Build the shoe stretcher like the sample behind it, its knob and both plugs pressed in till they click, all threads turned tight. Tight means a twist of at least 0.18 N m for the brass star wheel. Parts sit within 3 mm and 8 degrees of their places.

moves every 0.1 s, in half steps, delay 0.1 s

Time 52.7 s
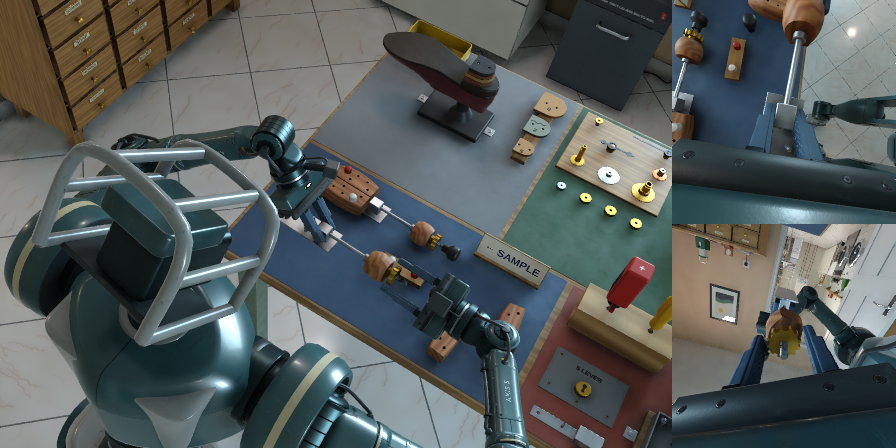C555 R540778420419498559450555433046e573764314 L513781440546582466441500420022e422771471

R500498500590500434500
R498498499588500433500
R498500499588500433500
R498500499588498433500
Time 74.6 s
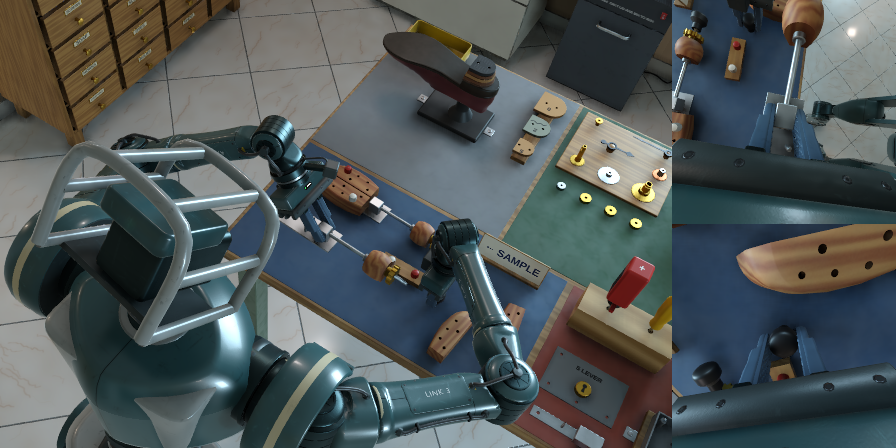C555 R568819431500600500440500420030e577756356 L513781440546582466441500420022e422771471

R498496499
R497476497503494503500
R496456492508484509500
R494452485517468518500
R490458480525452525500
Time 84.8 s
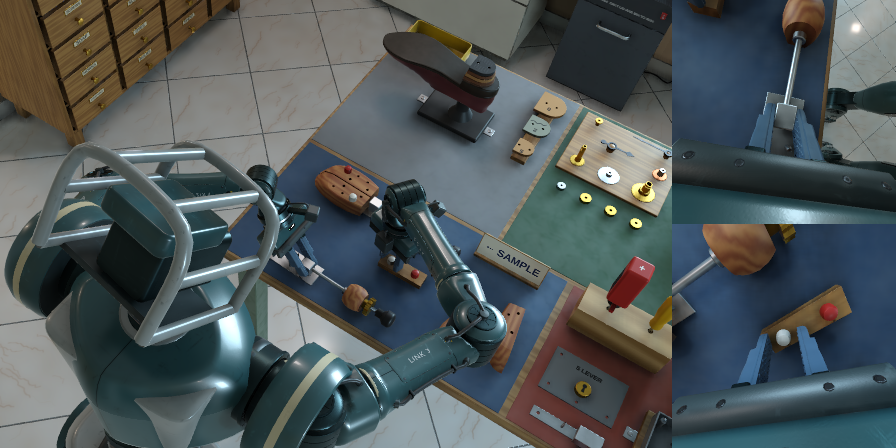C555 R546819451500600500562500421032e568754379 L507820444546582466441500419022e407787463

R500498500500500500468 L500500500500500500520
hold
hold
hold
hold
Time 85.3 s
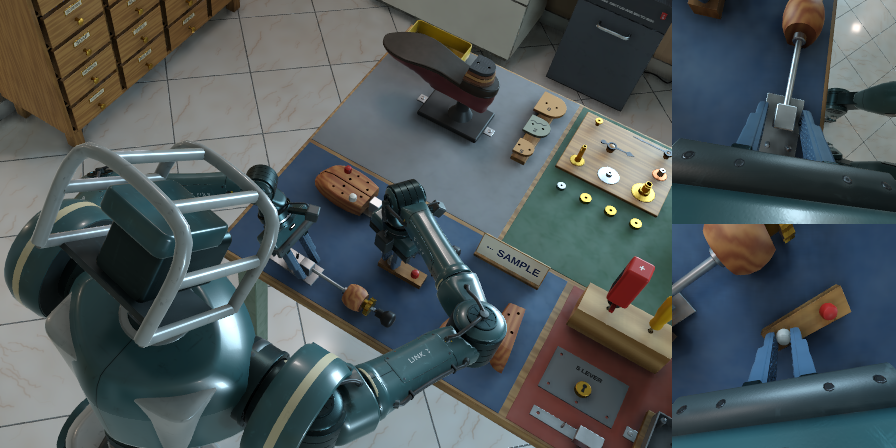C555 R546818451500600500562500421016e568754379 L507820444546582467441500419042e407787463

hold
R501488496500504500500 L495486502
R505466487500508500500 L487460508
R514454467500524500500 L468436519500496500500
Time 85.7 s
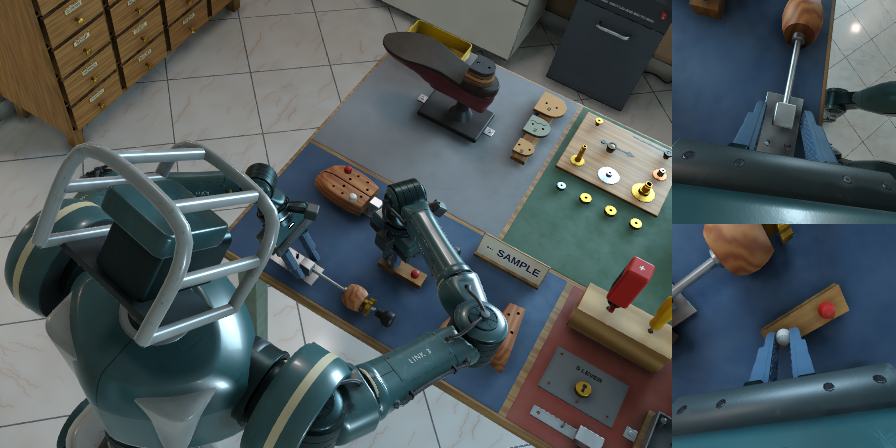C555 R546817450500600501560500420015e568754379 L506818445546582466441500419042e407786464

R526460441500544500500 L439428530500488500500
R532470426500560500500 L416432543500480500500
R532478426500566500500 L401444549499474502500
R529484427500568500500 L397454549499472502500
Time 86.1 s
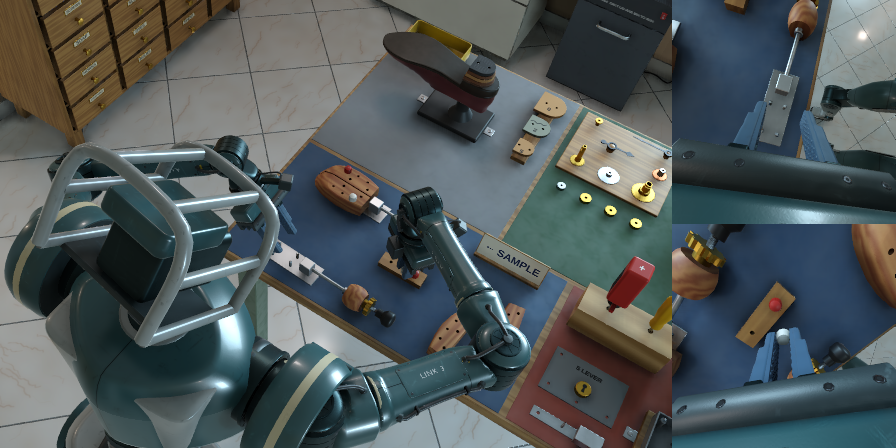C555 R553808436501600500524500403015e576750364 L489802453550582473453500412042e389777467

R528488429499570502500 L394458550500470500500
R530488430499570502500 L394460550500470500500
R530488430500570500500 L395460549500472500500
R531490428500568500500 L407466542498478499500
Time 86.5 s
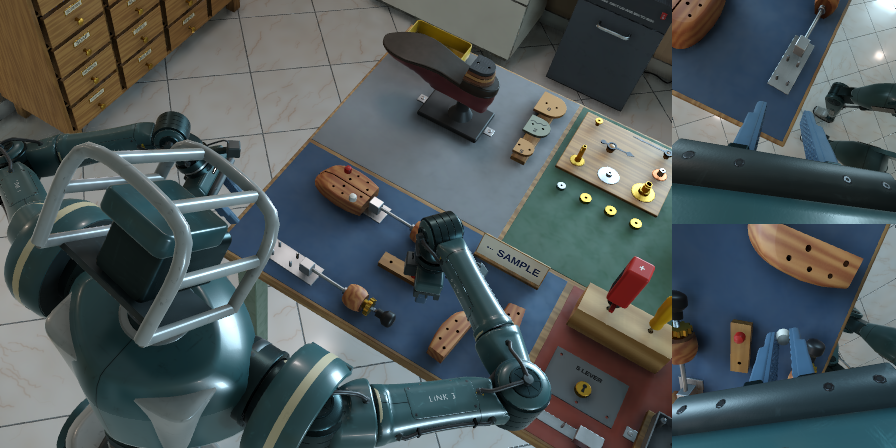C555 R559806421500600500473500404015e580749348 L466793464555582485473500404042e363763461

R534490425500566500500 L427472534498486499500
R532500433500554500500 L452482524500492500500
R521516450500536500500 L480492510
R512520472500520500500
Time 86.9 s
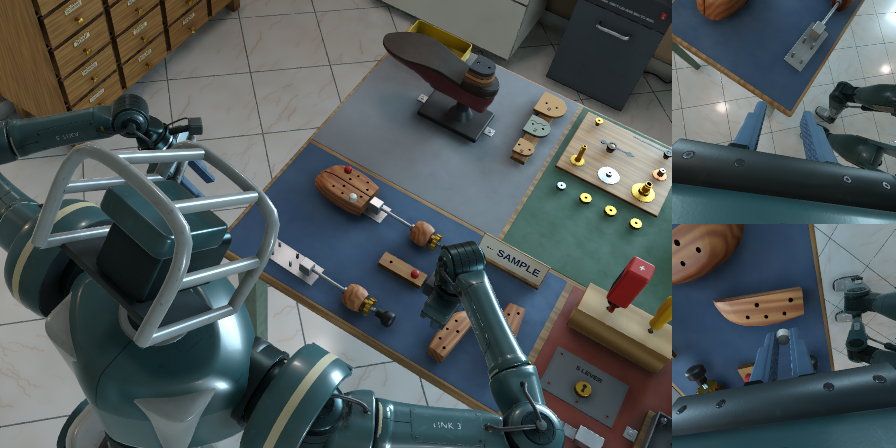C555 R565805408500600500440500420015e581748335 L455789469556582489480500402042e353752455

R506512489 L502502501500500500500
hold
hold
L500500500
R501504503
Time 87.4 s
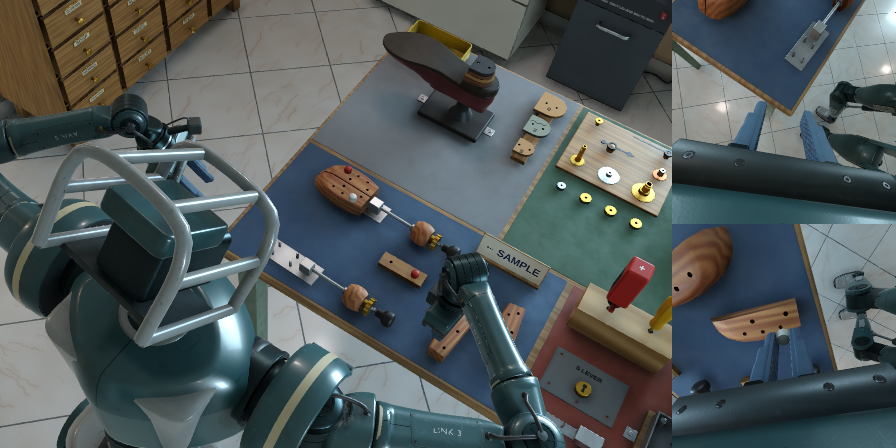C555 R566807406500600500435500424015e580748331 L455789469556582489480500402042e352751454

R502512505e501496504
R502518505
R503518503
R502516501
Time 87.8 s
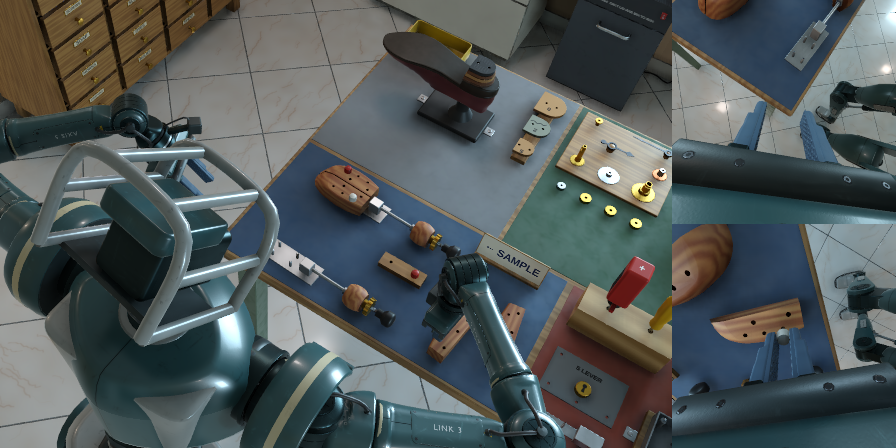C555 R567810407500600500435500424015e580748332 L455789469556582489480500402042e352751454

R500512500
R500510500
R501510498
hold
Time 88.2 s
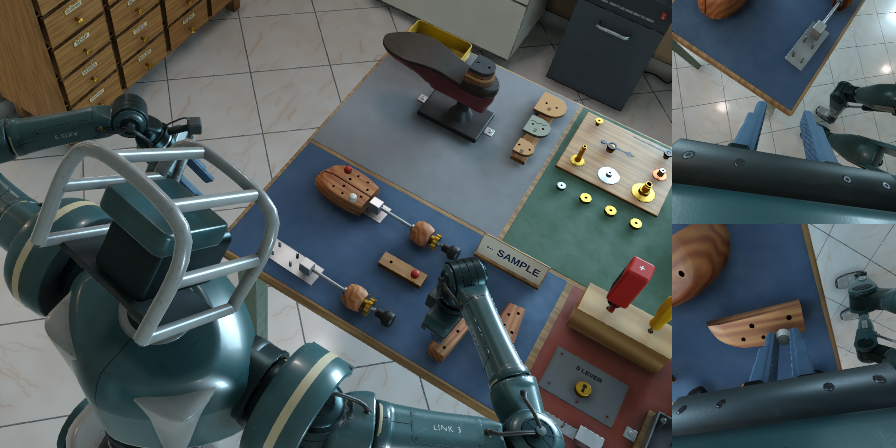C555 R567812407500600500435500424015e580749332 L455789469556582489480500402042e352751454

R501508498
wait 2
R501512498
R501518498
R501522498
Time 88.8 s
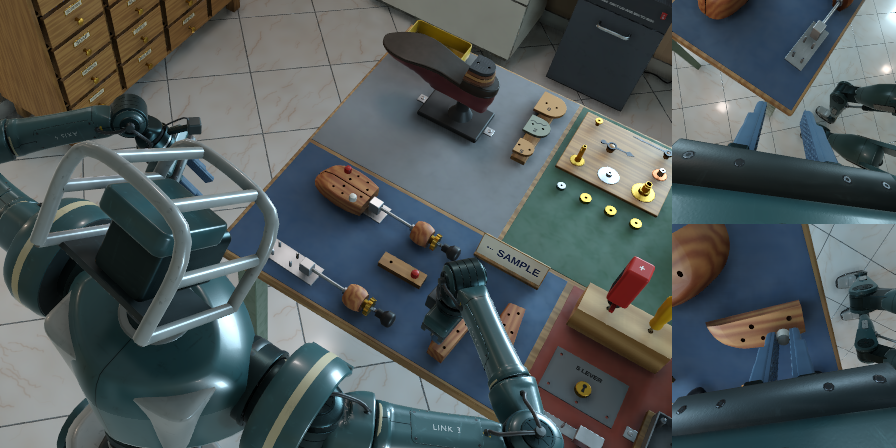C555 R567813407500600501435501424015e580749332 L455789469556582489480500402042e352751454

R501524498
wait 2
R499518497
hold
R499514497
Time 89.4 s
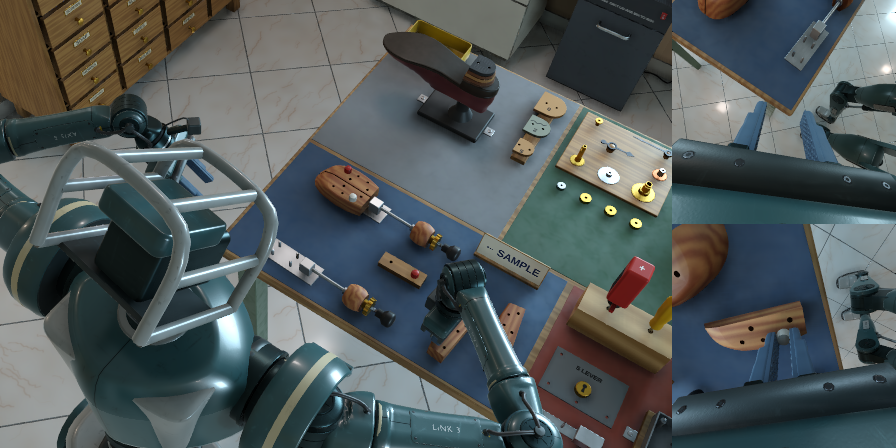C555 R567814407500600501435501424015e580750332 L455789469556582489480500402042e352751454

R499490497497498501500
R493460502497492501500
R476426515500478500500
R453416526500464500500
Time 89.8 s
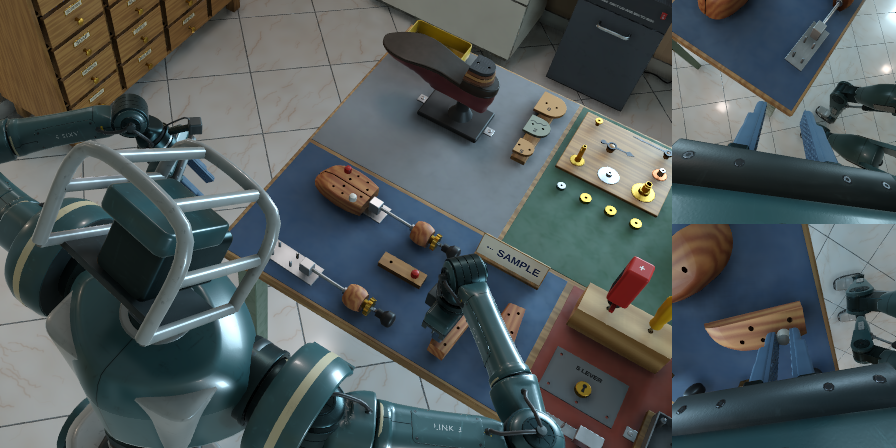C555 R565806408500600500441500419015e581748334 L455789469556582489480500402042e352751454

R429436539500454500500
R414462549500450500500e500488574
R407482550500446500500
R409492551500444500500
